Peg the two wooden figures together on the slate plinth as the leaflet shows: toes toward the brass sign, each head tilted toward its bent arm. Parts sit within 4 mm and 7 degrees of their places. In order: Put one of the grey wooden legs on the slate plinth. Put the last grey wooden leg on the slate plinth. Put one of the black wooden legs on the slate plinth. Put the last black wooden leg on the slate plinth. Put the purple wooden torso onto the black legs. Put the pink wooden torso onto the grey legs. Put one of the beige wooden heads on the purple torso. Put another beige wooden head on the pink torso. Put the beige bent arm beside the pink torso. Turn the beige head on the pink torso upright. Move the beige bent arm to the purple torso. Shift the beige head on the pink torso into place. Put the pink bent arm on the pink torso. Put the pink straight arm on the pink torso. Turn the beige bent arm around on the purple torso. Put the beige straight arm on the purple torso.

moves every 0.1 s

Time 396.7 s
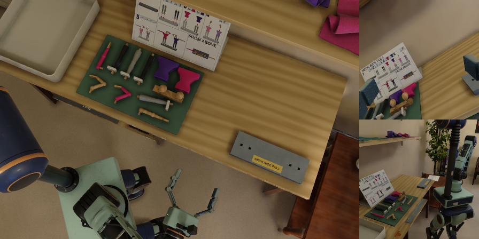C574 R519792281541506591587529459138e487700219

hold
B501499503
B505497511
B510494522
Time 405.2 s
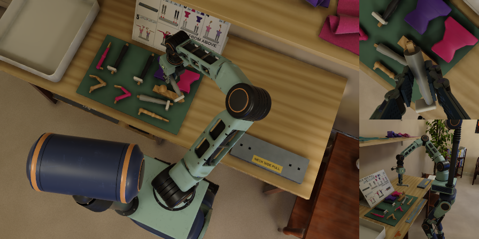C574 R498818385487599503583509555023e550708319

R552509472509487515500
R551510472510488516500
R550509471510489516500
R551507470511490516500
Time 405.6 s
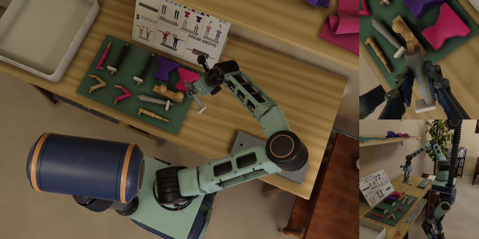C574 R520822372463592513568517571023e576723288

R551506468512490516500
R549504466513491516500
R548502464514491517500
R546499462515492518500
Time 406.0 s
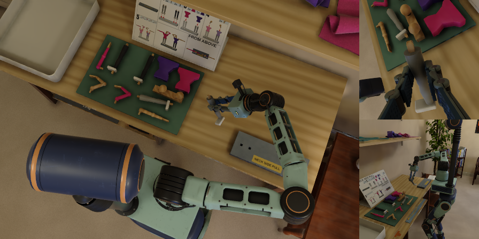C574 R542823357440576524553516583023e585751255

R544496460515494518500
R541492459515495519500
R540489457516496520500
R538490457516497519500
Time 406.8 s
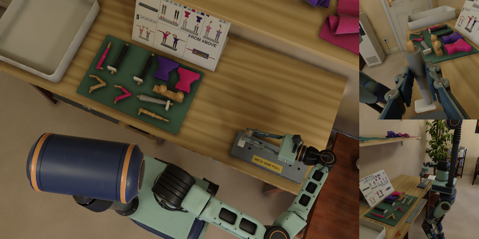C574 R572820324412525540541499591023e576787233

R501503499
hold
hold
R501509498499500498500
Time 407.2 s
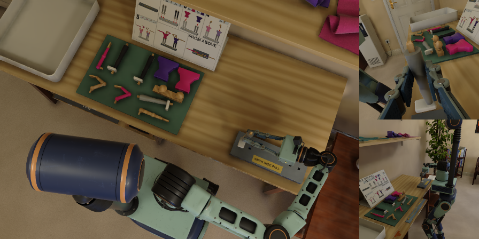C574 R572820324411524539540500592023e576788234

R501517495498501497500
R501519496499501498500
R500516499
R500512500
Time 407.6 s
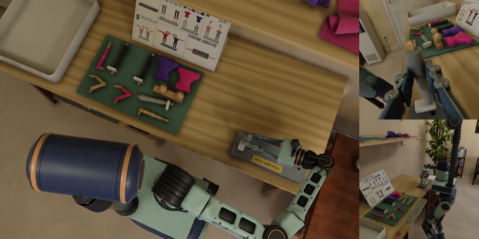C574 R573828323412527540541500591023e576790233

R500509500
R500507500
R500505500
R500505500
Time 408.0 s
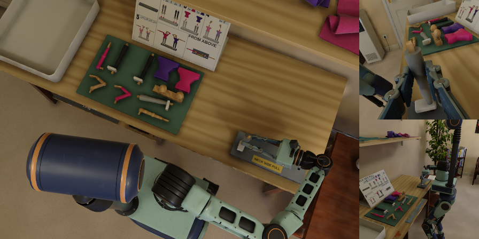C574 R573831323412527540541500591023e576791234

R500505500
hold
R500501500
hold
hold
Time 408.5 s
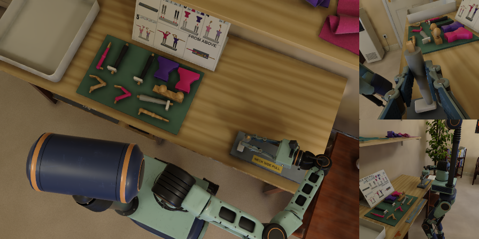C574 R573832323412527540541500591023e575792234

R500505500
R500509500
hold
R500501500500500499517
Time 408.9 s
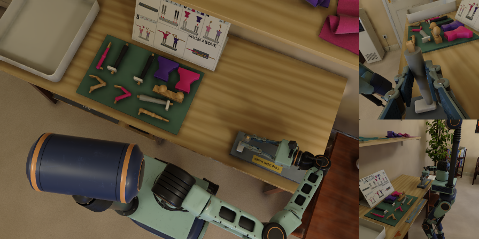C574 R573834323412526540541500591023e575793235

hold
R500500500
R500499500500500500500
R502499499
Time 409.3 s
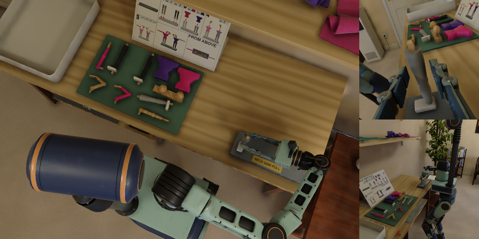C574 R573834323412527540541500591040e575793235

R512496495
R523493493500500499500
R530490499498501495500
R532488511495501491500
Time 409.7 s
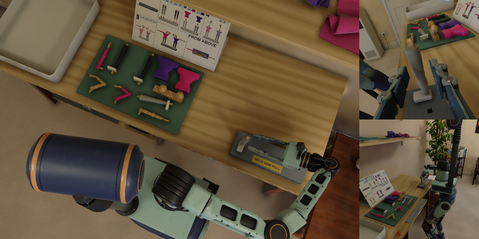C574 R581832321413530540542499591040e578789238

R526486529492501484500
R515487544490502478500
R490488546490500475500
R467489542491498476500
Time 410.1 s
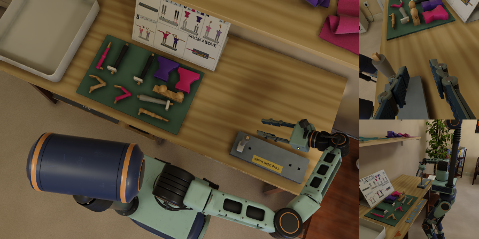C574 R587826337427559534542499591040e584773246

R453492534493497479500
R449494529494496481500
R445494526495496482500
R444494524495496483500
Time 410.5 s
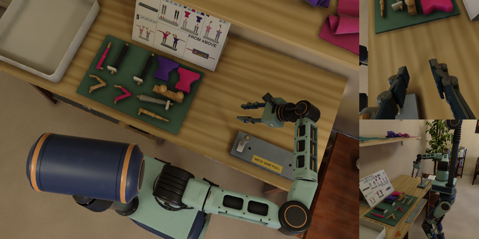C574 R566823351446581523535497593040e585755251

R444495521495496484500
R443497520495495485500
R442498520496495485500
R442499519496496485500e487460558
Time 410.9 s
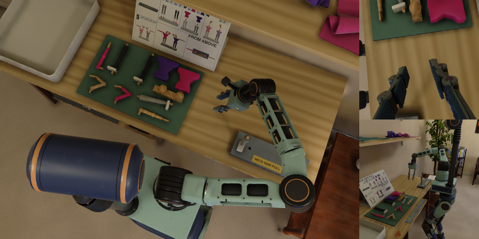C574 R541821361466593513528497596040e583735269

R444500518495496484500e479460566
R444502517495497483500e469461573
R445504516495497483500
R447506515495498483500
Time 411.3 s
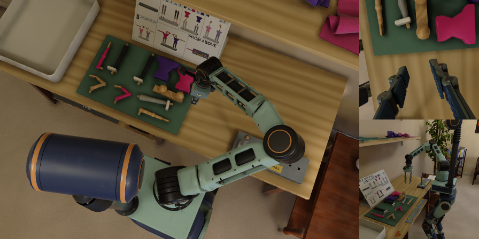C574 R516822369491600503522499598040e570718301

R448508514496498482500e448488576
R448510513496499481500e443500574
R451513511496500481500e436506569
R453515509496500481500e430512562
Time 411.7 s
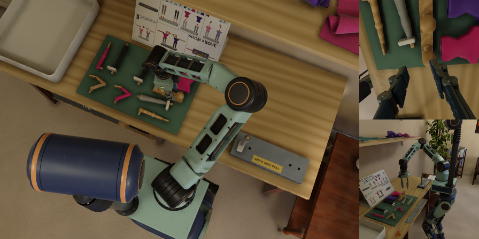C574 R494826375519598496521500598040e544717334

R453517507496500481500e424521556
R452519506496500480500e419531549
R451521506495501479500
R452523507496501479500
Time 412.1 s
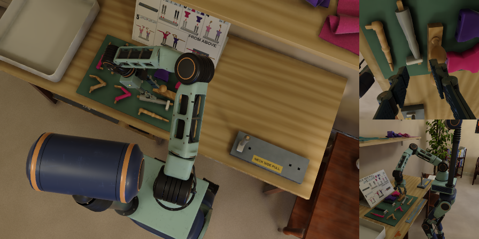C574 R473834378547587488523501597040e509730356

R461524505497500482500
R480524501498499489500
R496518499500499496500
R502509499
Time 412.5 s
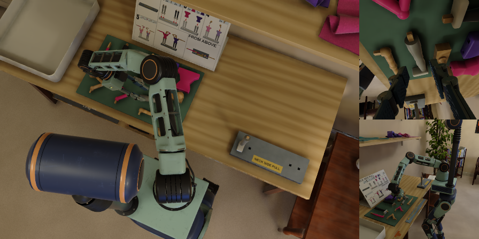C574 R463844380563576484524500597040e486745361

hold
R500501500500500501500
hold
R499500500
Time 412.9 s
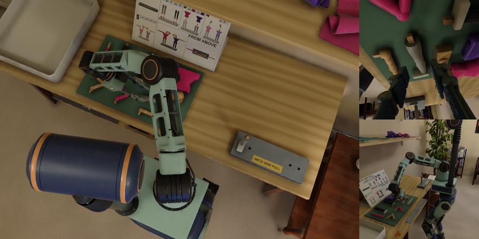C574 R463845380562577485524500597040e487745361

R502505499
R507517498
R510525498
R511525497
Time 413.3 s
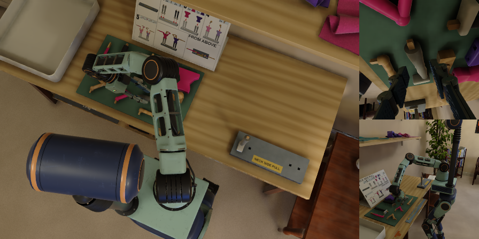C574 R465851379562577485524500597040e488748362

R509518498500500500460
R504508499
R501502500
hold
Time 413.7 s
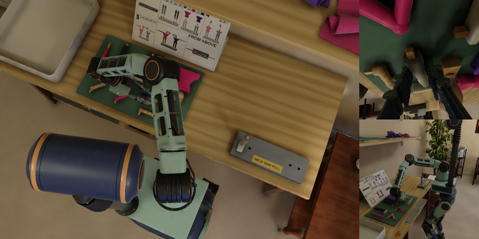C574 R468856378562577485524500597024e488750362

R500500500
hold
R500494500
R500481500
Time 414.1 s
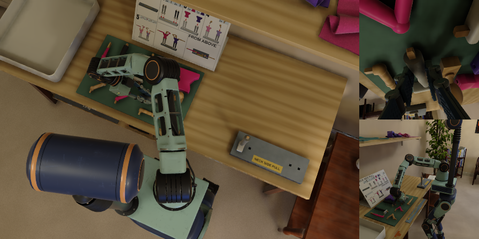C574 R468855378562577485524500597022e488750362

R505469495500502502500e517479497
R514463485498506507500
R523460476497510511500
R529458469496514514500
